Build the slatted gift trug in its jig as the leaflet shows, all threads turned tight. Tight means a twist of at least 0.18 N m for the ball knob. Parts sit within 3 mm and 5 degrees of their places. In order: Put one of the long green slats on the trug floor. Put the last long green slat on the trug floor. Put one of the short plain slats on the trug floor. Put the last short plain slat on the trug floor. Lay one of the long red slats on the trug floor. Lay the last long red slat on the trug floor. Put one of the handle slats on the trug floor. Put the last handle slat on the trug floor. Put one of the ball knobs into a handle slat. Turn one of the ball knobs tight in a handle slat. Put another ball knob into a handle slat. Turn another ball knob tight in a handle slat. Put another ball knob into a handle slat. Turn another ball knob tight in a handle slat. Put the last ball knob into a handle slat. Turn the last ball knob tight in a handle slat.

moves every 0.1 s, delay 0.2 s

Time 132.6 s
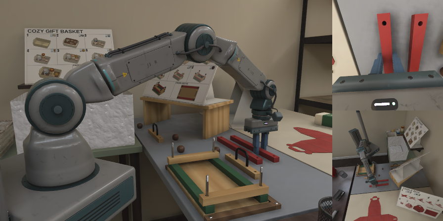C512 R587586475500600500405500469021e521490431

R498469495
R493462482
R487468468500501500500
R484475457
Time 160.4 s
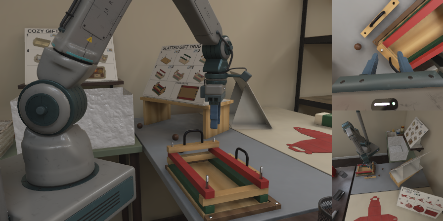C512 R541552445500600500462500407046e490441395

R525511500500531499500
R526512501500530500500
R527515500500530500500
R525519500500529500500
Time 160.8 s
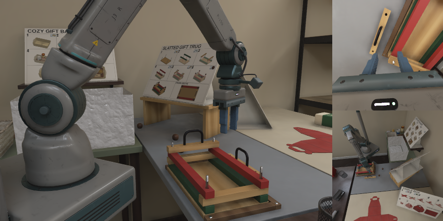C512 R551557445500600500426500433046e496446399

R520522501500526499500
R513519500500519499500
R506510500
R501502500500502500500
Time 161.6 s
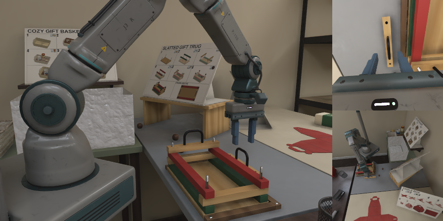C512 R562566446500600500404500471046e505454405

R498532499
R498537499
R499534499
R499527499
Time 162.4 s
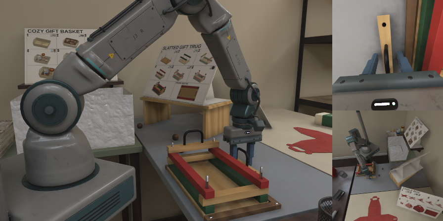C512 R561585445500600500404500470046e513463409

R501499500500500500460
R501500500500500500460
R500500500500500500472
hold
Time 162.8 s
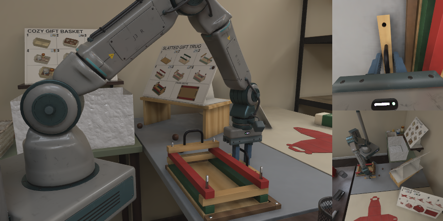C512 R561585445500600500404500470021e513463409

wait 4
R500484499500502500500
R499468497500506500500
R497457488500513499500
R493458478500521500500
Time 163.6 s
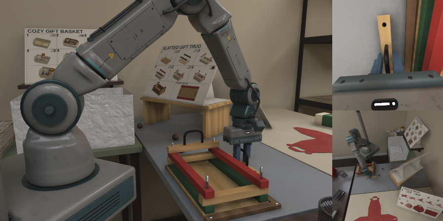C512 R561584445500600500404500471021e512462408

R491465466500526500500
R489474458500529501500
R488482456500530501500
R487487457500530501500
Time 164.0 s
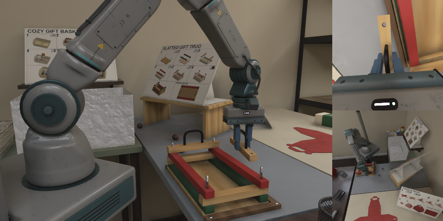C512 R558567437501600500400501497021e502450403

R487489458500529500500
R488489458499529500500
R488488458499530500500
R488489458500530500500
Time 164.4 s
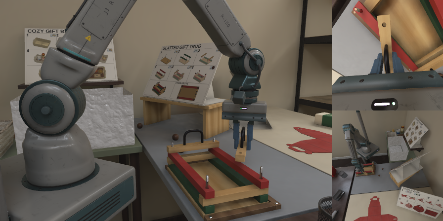C512 R553561419500600501408500539021e492443397

R488488456500530500500
R487488454500529501500
R487490453500528501500
R486495454500526500500
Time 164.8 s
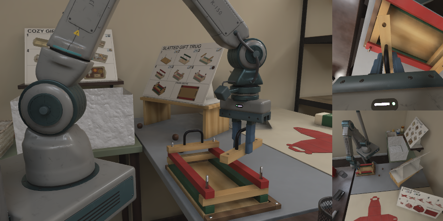C512 R548556401501600500433500574021e484438393

R489503462499520500500
R492510473499514500500e502501490
R497510487500507500500e505502493
R499504495500503500500e502501497
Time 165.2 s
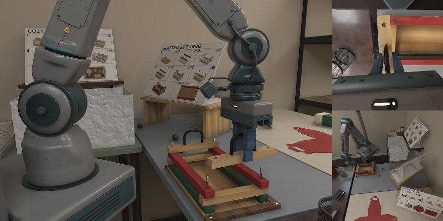C512 R542554383500600500464500593021e479436389

hold
hold
R499502509
R498503516
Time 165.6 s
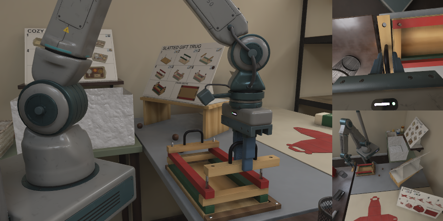C512 R542557380500600500471500596021e480436387

R497505520
R497505518
R497505512
R499504506
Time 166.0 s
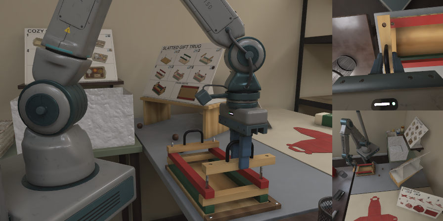C512 R541558385500600500471500596021e480436389

R500505502
R500506500
R499507500
R500507500
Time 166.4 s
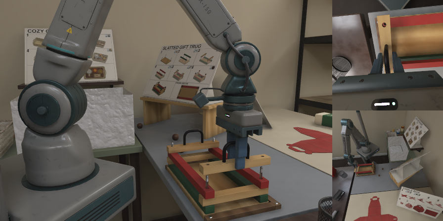C512 R540560388500600500470500596021e481437390

R500505500
hold
hold
hold
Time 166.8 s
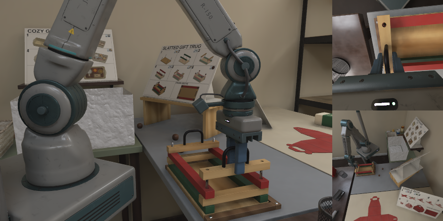C512 R540563388500600500471500596021e483438390

R501502501497500501500
R501504501495500502500
R500507502
R500508500
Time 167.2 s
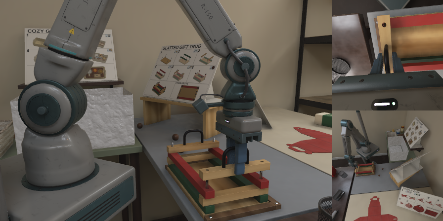C512 R540563388500600499471501596021e484438391

R500507499502500500500
R500504499504500501500
hold
hold
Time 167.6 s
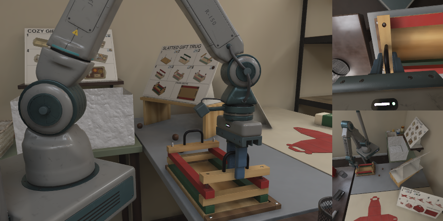C512 R540566388498600496470503595021e486439392

hold
R499502500501500499500
R499504500501500497500
R500506500
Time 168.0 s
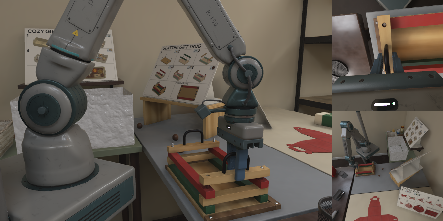C512 R541566388498600499470500596021e487439390

R500507500
hold
R500502499
hold
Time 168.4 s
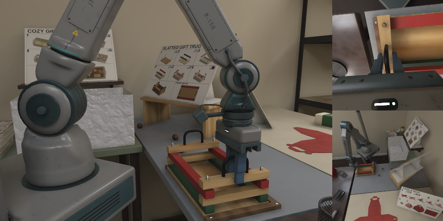C512 R540569388500600500470500596021e488440390

hold
R500501500500500500519
hold
hold
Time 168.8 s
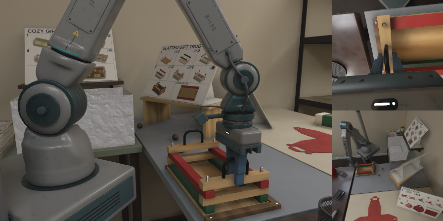C512 R540569388500600500470500596021e488440390

hold
R500491500
R500475500
R500459501500499500500
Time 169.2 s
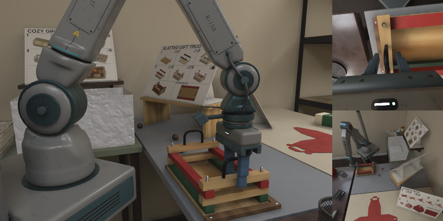C512 R540569388500600500471500596040e488440390

R500451503500498500500
R501457515500495500500
R502474534500491500500
R503491550500488501512
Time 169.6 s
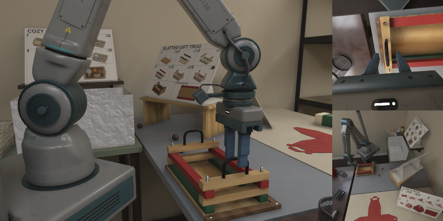C512 R540555389500600500469500595040e478435390

R504503555500486501500
R504508555500484500500
R503510554500483500500
R503510555501482500500
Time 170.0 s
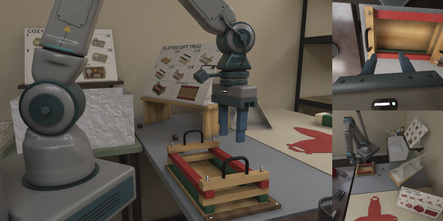C512 R542549406500600500455500589052e475434395

R503511554501481500500
R503511554500481500500
R503510554500481500500
R503510554500481500500
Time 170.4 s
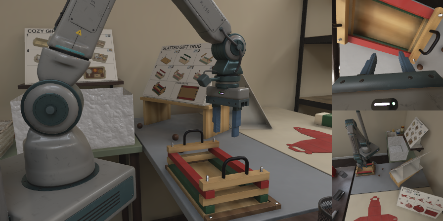C512 R543553428500600500433500575052e482438402

R503510554501481499500e519516519
R503512553501482499500
R504513553501483500500
R503519550500484500500
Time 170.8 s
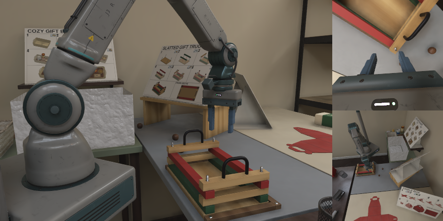C512 R544557451500600500416500554052e489444411

R502526545500485500500
R501531534500488500500
R502532521500491500500
R501525509501495499500
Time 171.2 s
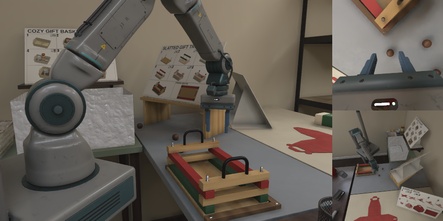C512 R546565471500600500405500533052e498453421

R500512502501498499500
hold
hold
hold
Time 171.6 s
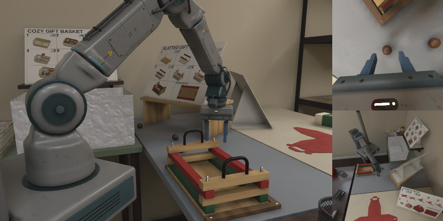C512 R546575477500600500403500524052e502460427

R501508500500495500500
R502516500500490500500
R501521500500487500500
R500520501500488500500
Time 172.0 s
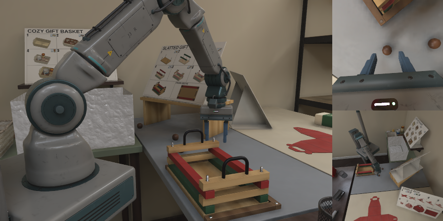C512 R546575477500600500402500522052e503460427

R499517500500492500500
R500515500
hold
R500503500
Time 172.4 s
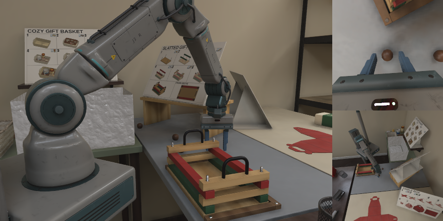C512 R547584477500600500400500506052e506465428

hold
R500500500500500500460
R500500500500500500460
R500500500500500500460
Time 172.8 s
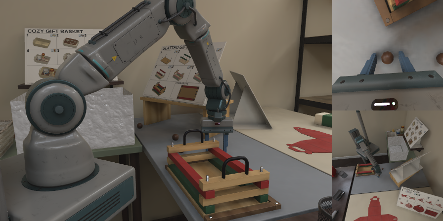C512 R547586477500600500400500506052e507466428

R500500500500500500490
R500500500500500500490
R500500500500500500490
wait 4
R500482499500498500500
R502464496500494500500
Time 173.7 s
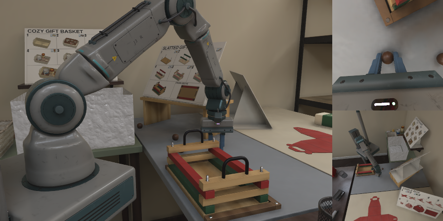C512 R547586477500600500400500506027e507466429

R508455484500486500500
R514460471500479501500
R520471459500474501500
R522482451500471500500
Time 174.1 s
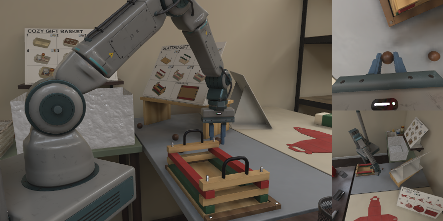C512 R548574475501600500400501496027e504460423

R521489447500469500500
R519491446500467500500
R514492445499466501500
R510492443499465500500
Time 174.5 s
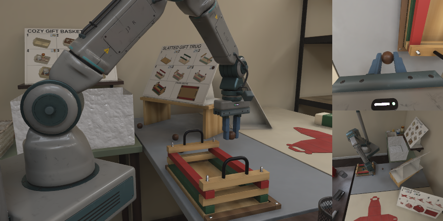C512 R556565456500600500410501457027e505454407

R505492443500465500500
R501492442500465500500
R498492443500467501500
R495492443500468501500
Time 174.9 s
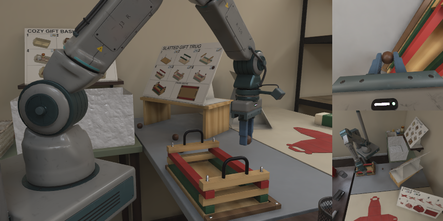C512 R561562432500600500441500419027e504451390

R492492444500471500500e482492460
R490492445500474500500e479492463
R490493453500480500500
R491495464500485500500
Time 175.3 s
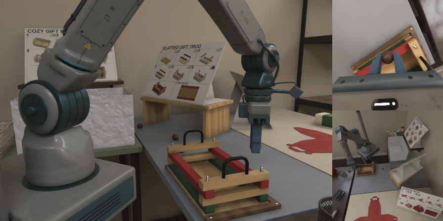C512 R559559409500600500483500401027e497448373

R495497480500492500500
hold
hold
hold
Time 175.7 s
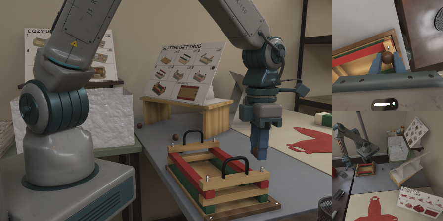C512 R555556393501600500505500400027e490446364

R504506500
R507511500
R507512501
R503509500
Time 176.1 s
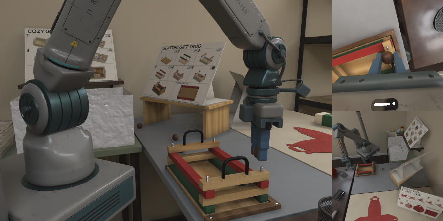C512 R555557393500600500505500400027e491446364

R500508500
R499507500
R500505500
hold
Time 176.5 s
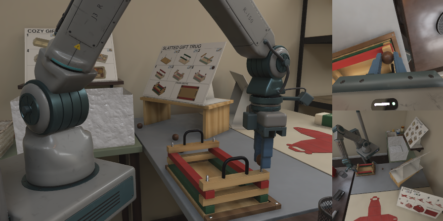C512 R557562393500600500505500400027e495449364

R500502500
hold
hold
hold
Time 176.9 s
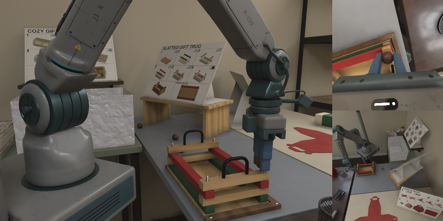C512 R557563393500600500505500400027e495449364

R501501500
R501503500
R501504500500510500500
R501503500500529500500
R500501500500543500500
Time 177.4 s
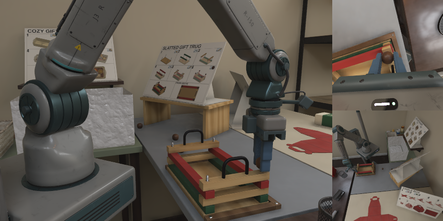C512 R557563393500600500505500400027e496449364

R500499500499548500500
R500500500499549500500
R500500500500549500500
R500501499500549500500
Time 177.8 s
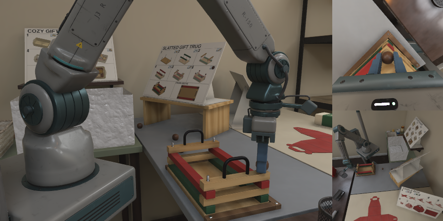C512 R557564393500600500455500411027e496448369

R500502499499549500500
R500502499499549500500
R499502499500549500500
R499501499500549500500
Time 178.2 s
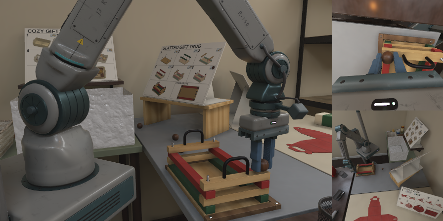C512 R557564394500600500408500461027e495446376

R499501499500549500500
R499502499500549500500
R499502499499549500500
R499501499499549501500
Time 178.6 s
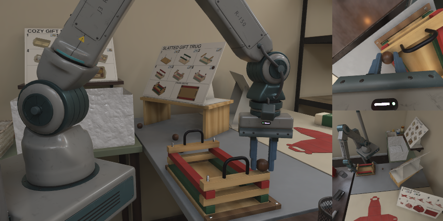C512 R557564394501600500405500530027e495445383

R498501499500549500500
R498501499500549500500
R498501499500549500500
R499501500500549500500
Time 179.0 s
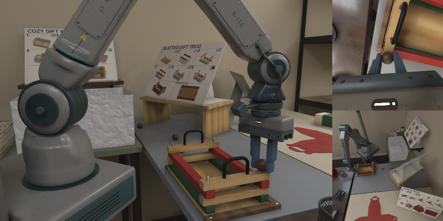C512 R557564393501600500447500585027e495444389

R499502500500548500500
R499502500500548500500
R499501500500549500500
R499501500500549500500
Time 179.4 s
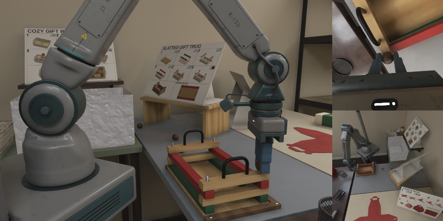C512 R557564393501600500514500599027e495444395

R499501501500549500500
R499501501500549500500
R500501501500549499500
R500501501500549499500
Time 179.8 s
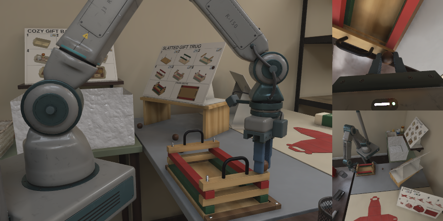C512 R557565393500600500575500566027e495445402

R500501501500549499500
R500501501500548499500
R500501501500548499500
R501501501500549499500
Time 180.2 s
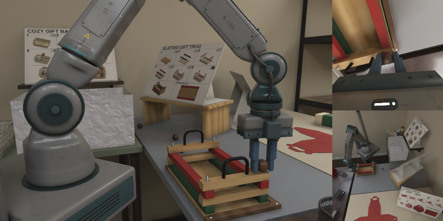C512 R557565393500600500600500502027e495446408

R501501501500549499500
R501501501500542499500
R501501500500524499500
hold
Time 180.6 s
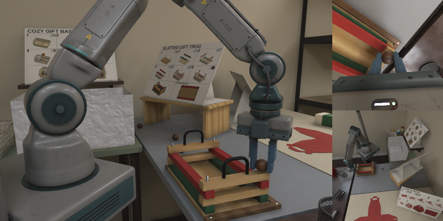C512 R557565393500600500578500437027e495449416

hold
R500500500499499500510
R500500500499495500509
R500500500500476500500
